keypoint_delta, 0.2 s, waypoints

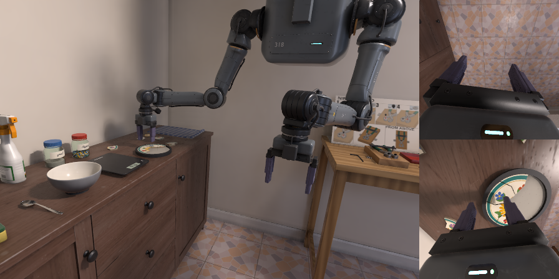R -306 315 1122, 0 100 0, 94 0 -34, 62. L 224 262 563, 0 100 0, 86 0 -51, 94. Base. Camera 1171, 1 26 96, 100 -5 0

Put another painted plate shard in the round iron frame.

R445486489495500483504500517 L500500500 B500500500
